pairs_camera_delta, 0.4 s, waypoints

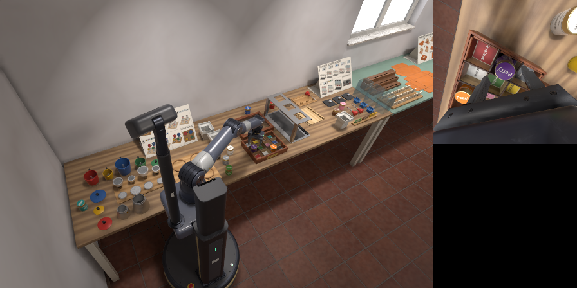R 282 -1 1972, -1 70 72, -95 -22 20, 72. Base. Camera 1510, 1 -70 -72

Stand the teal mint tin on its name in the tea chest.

position x=-6 y=-11 z=-15 rotation rx=-0.3 ry=+0.2 rz=-0.1
